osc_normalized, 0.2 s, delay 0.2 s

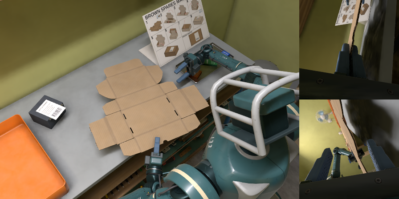R 559 -230 101, -2 97 -22, -10 -22 -97, 64. L 356 77 68, 71 -69 15, 16 -4 -99, 3. Base. Camera -92 493 1131, 48 -39 -79, -63 -78 1

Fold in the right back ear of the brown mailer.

[-0.002, 0.102, -0.023, -0.001, 0.004, 0.001, 0.45, 0.000, 0.000, 0.000, 0.003, -0.005, 0.000, 1.00, 0.000, 0.000, 0.000]
